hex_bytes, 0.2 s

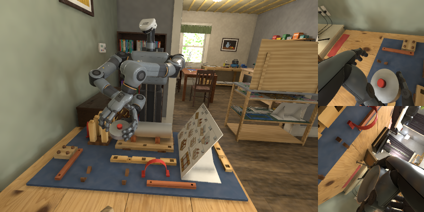R -175 380 673, -73 24 -63, 68 23 -70, 96, tips 16 -10 122, 29 109 122, 6 103 125, -17 98 121. L -168 302 648, 2 94 34, 68 -26 69, 96, tips 17 35 108, 32 -128 108, 6 -129 108, -20 -127 107. Base. Camera 1322, 2 34 94, 100 -5 0

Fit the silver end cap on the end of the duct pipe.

8008008008008008001F28008008008008008008008008008008008008008008008008008000008008008008008008008007F07FE8037F47F2800800800
